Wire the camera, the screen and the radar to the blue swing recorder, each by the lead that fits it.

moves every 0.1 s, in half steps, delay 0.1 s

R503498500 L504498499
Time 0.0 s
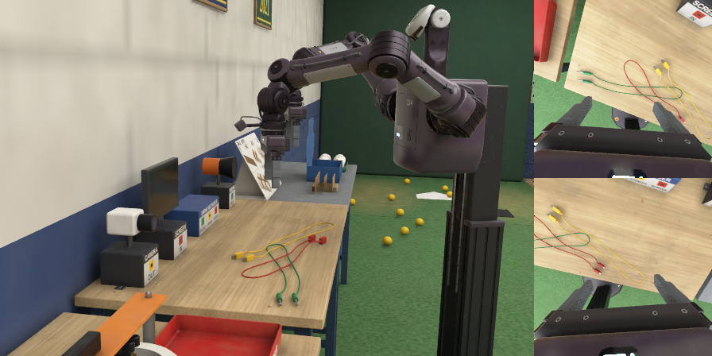C511 R524560750500600500485500599110e582475796 L506572634500600500485500599110e575487605

hold
R501498504498502501500
R501496513497504503500 L502500499
R498494523495504504500
R498494531493506504500e517508517
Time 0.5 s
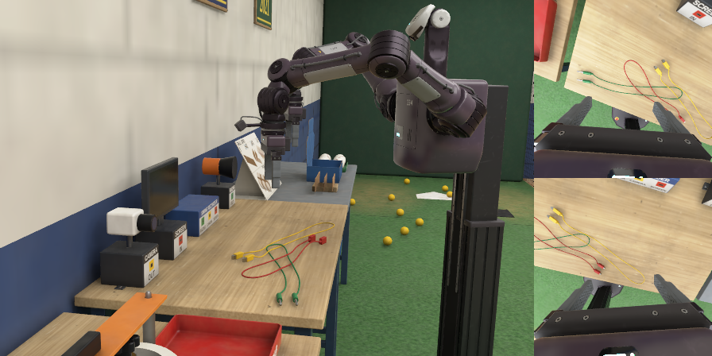C511 R524560752499600498486502599110e584477799 L506572633500600500485500599110e574487605

R496494538490508504500e523512523
R497494542488510505500e526520530
R500498545486510505500e529528533
R500504545486510505500e532534536
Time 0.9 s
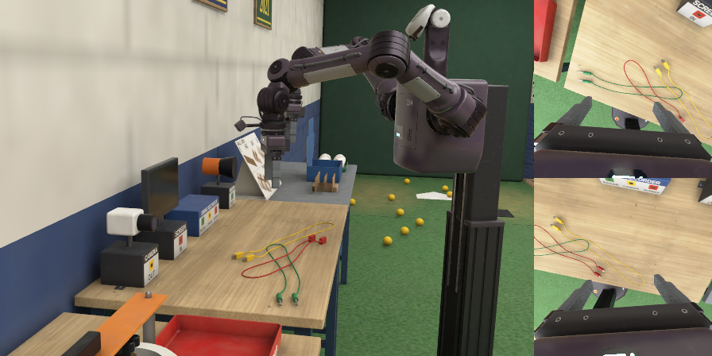C511 R522559759496600491492508599110e590480804 L506572634500600500485500599110e574487605

R501512544483508504500e531544539
R503518540480508504500e530552540
R502526533478506506500e527558537
R503534524478502506500e523562533
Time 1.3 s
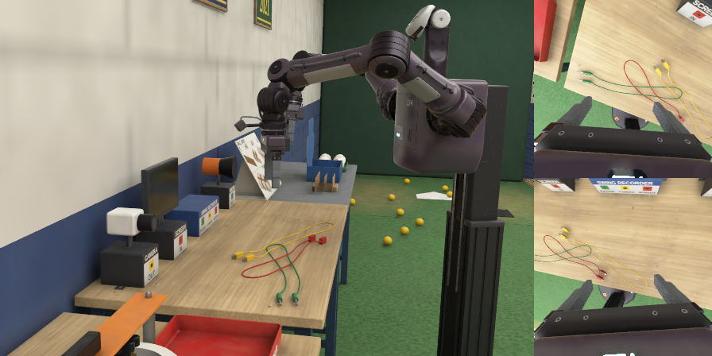C511 R522562769492597478498522597110e598490814 L506572634500600500485500599110e574487605

R502540511477500504500
R502546499477496504500
R500552484478492506500e499574517
R496556471480490504500e486580512
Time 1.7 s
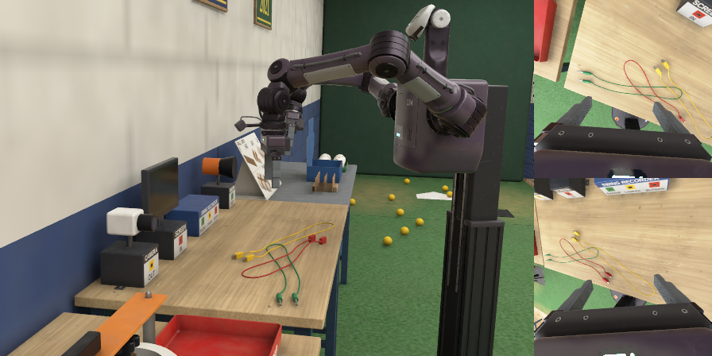C511 R522571772489591460496539592110e602506821 L506572634500600500485500599110e574487605

R496558456480484504500e475582508
R496556440483480504500e467582499
R495552427485476507500e458580491
R494546417488474508500e451570484
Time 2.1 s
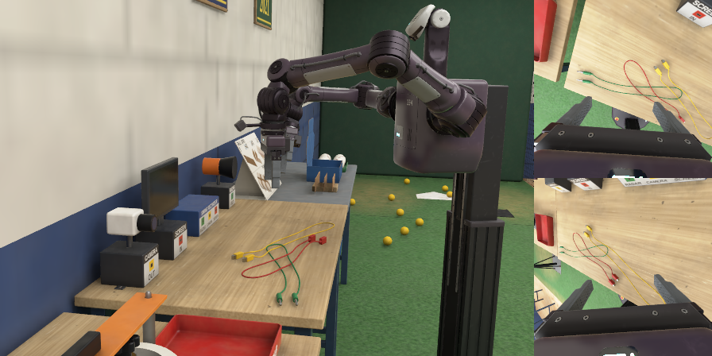C511 R519583763491584446484553584110e598522822 L506572634500600500485500599110e574487605

R496540410491470508500e438556477
R496532408494468508500e434548470
R498530409497468508500e433538466
R502526414499466511500e434524464
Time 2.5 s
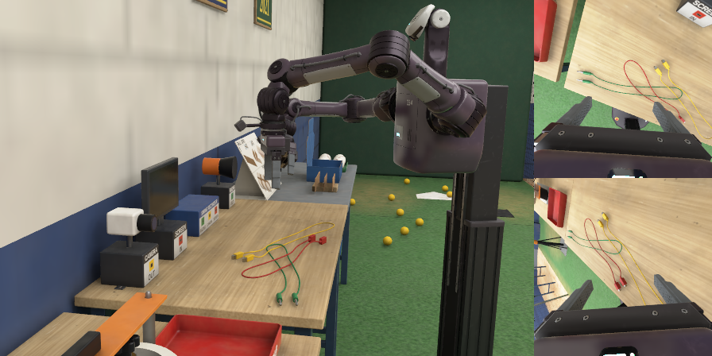C511 R518593744500579438463557573110e586535818 L506572634500600500485500599110e574487605

R503520421502466511500e439512463
R504516428505468512500e439506460
R504512438505470512500e442500461 L504498499
R505512448506472510500e449494462
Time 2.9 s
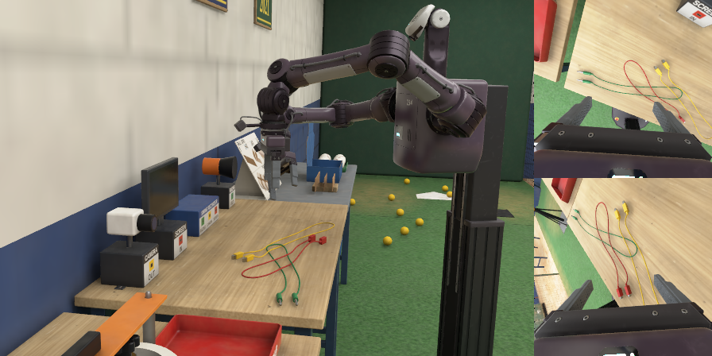C511 R517598727509580440441553561110e573538810 L506572634500600500485500599110e575487605

R504510456509476511500e453490464
R504508465509478511500e461488468
R502506475508482509500e467488471
R501504480507486508500e475486477
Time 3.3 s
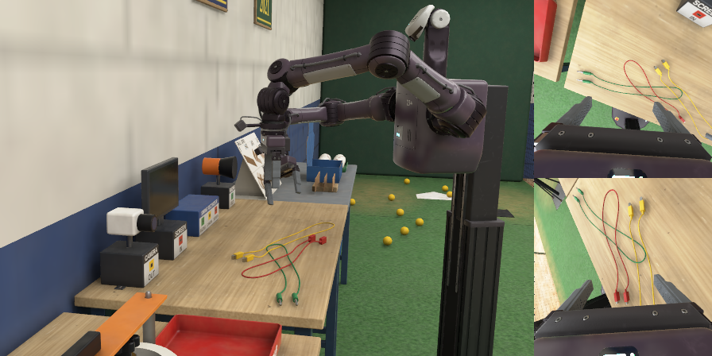C511 R518601717514584448426544551110e564536803 L506572634500600500485500599110e575487605

R501502486505488506500
R503500492503492503500
R503500495501496502500
hold
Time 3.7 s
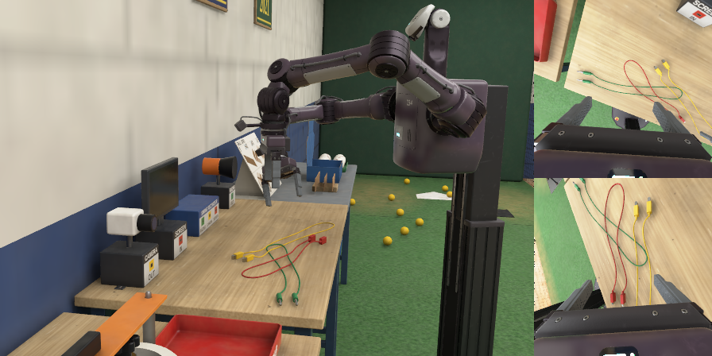C511 R517602714515587452420539546110e560534800 L506572634500600500485500599110e575487605

hold
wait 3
R504498499
hold
R504498499
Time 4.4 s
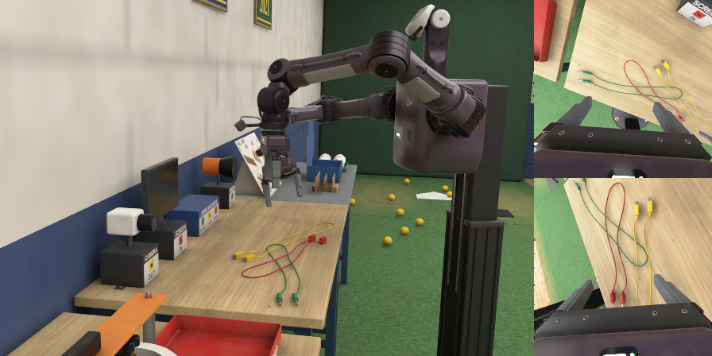C511 R518602713515587452420539545110e559534799 L506572634500600500485500599110e575487605

hold
hold
B501501499
R503498500 B506507495
B514516489
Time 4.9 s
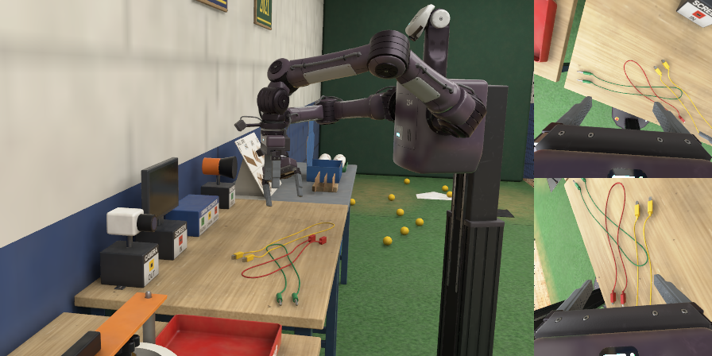C511 R518602714515587452420539545110e560534799 L506572634500600500485500599110e574487605

B523526483
B530534478
B535540474
B539544471
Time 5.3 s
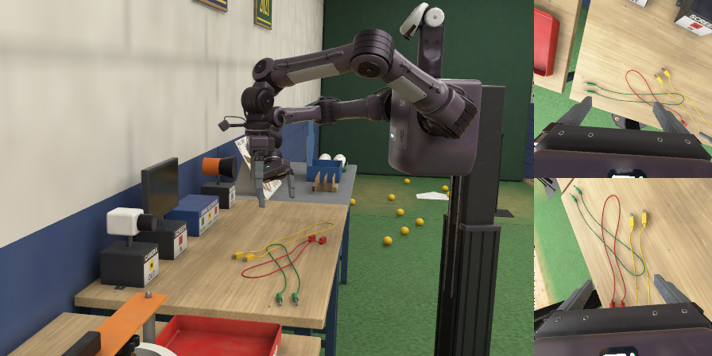C511 R510602707512587452422539550110e557534791 L493572628500600500491500600110e562487597

B542546469
B542546468
B541545469
B538542471
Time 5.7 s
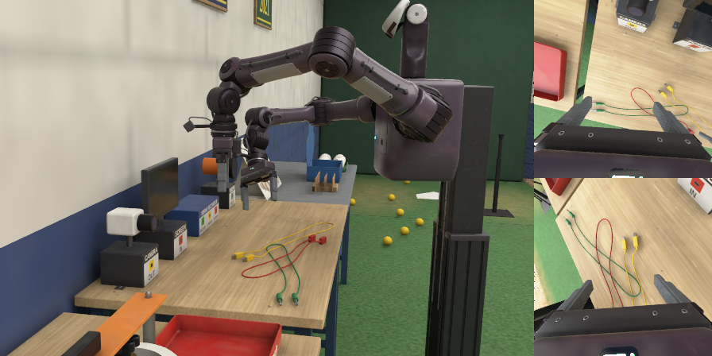C511 R496602696507587451428539557110e551534777 L472572619500600500500500600110e538487582

B534537475
B527531479
B520523484
B512514490
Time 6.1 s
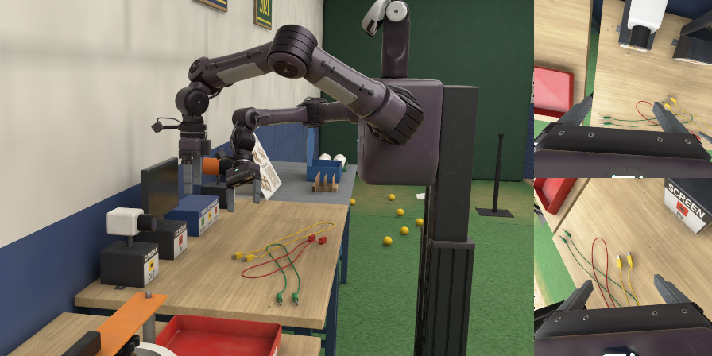C511 R484602689504587451432539562110e546534765 L455572614500600500508500600110e517487571

hold
hold
hold
hold
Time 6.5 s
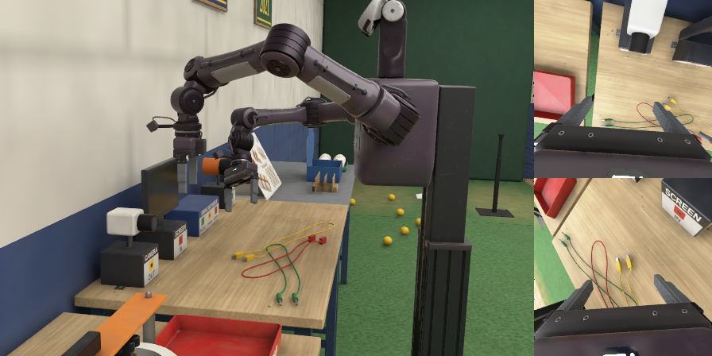C511 R484601689503587450433538563110e545534763 L453572614500600500509500600110e513487569

hold
hold
hold
hold
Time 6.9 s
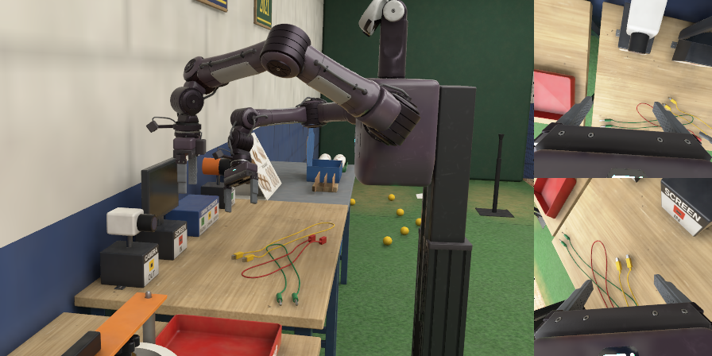C511 R483602689503587450433539563110e544534762 L453572614500600500509500600110e513487570

hold
hold
R501502504500500500460 L511514519500502500460
R499504511499500498460 L522530544500504500460
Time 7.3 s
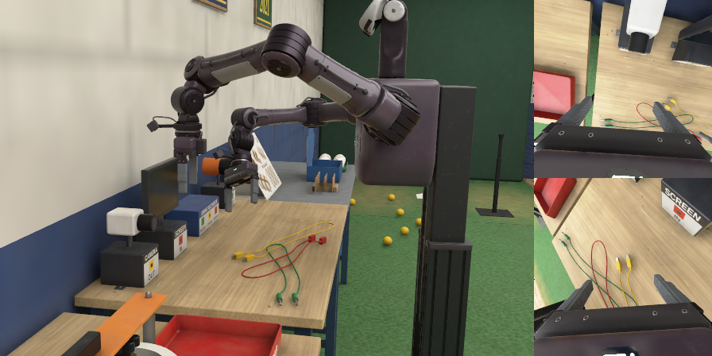C511 R483602689503587450433538563110e544534762 L453572614500600500509500600110e513487570

R498504515493502495460 L534546566500512500460
R498502515488502495500 L541554581500520500500
R501502513488502495460 L544560587500530500500e480522550
R502502509488502495460 L541558581501540502460e482520555
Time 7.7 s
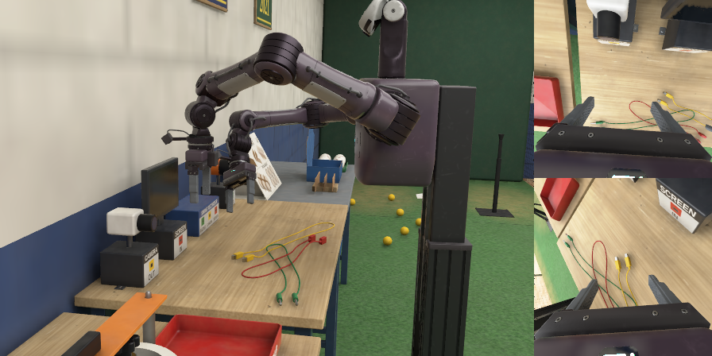C511 R482603692505583445435544561083e546534763 L460583630500600500521500598095e509491575

R502500506486502493460 L536550569501550502460e485520553
R501498504488504492461 L530544556500554500460e489518552
R500498503489504494500 L525538547502554499471e494512548
R501500504489502494500 L523534541502554499500
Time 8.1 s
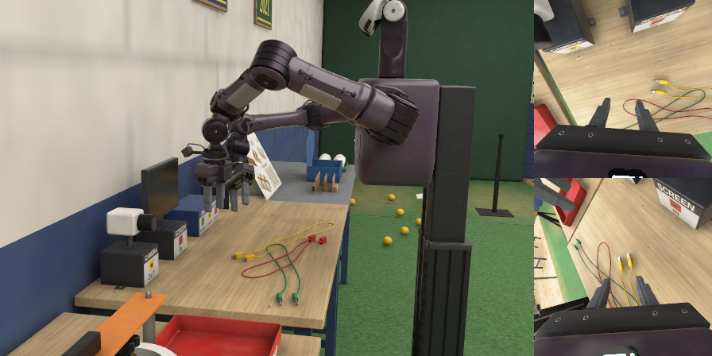C511 R482603694508577437439554558039e547536763 L467594645500600499556501583037e506495586

R501500507488502495500 L520530538501554502500
R502500506486504493500 L519530534501554502500
R500500506488504492500 L518528532500554500500
R500500506489504494500 L516526531500554500500
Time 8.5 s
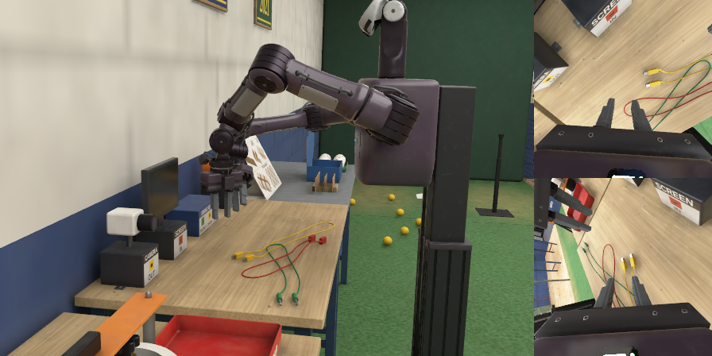C511 R482603696510570430443562554031e547537764 L472601654500600500585500553030e506496594

R499502508489504494500 L517526528500554500500e504504541
R499502511489504494500 L515526527500554500500e502512536
R501502513490502495500 L514524525501554502500e498522528
R501502513 L515526524501554502500e496528522
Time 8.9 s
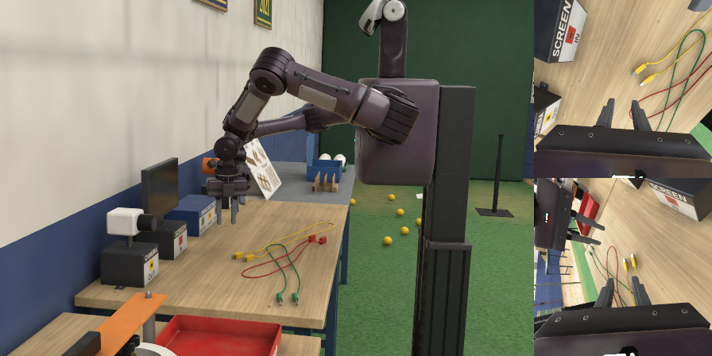C511 R482604699512563423448569550031e546538763 L475608661500600499599500514030e506498602

R499502508499500498500 L515526524500556500500e495532525
R500500506 L513526524500556500500e494538524
R501500502 L514530522500554500500e493542517
L514532522500552500500e497540524
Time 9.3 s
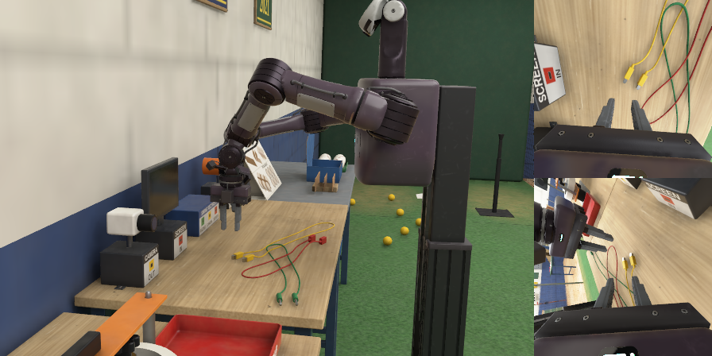C511 R481605701512562423448571548031e545538762 L477614666500600500596500472030e505504607

L514538522500546500500e498544525
L513540521501536502500e498546523
L509536513500520500500e499544517
L504528505500506500500e499540511
